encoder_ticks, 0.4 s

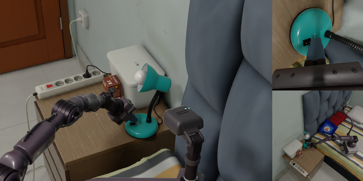R joints 7 85 7 41 -63 34 -6, 645 -134 24, 48 -47 -75, 54 -52 67, 0. Camera -603 -583 1260, 73 26 -64, 34 -94 2
2132,3018,2126,2511,1330,2429,1976,0

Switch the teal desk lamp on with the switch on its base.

2135,3043,2131,2475,1336,2432,1959,0
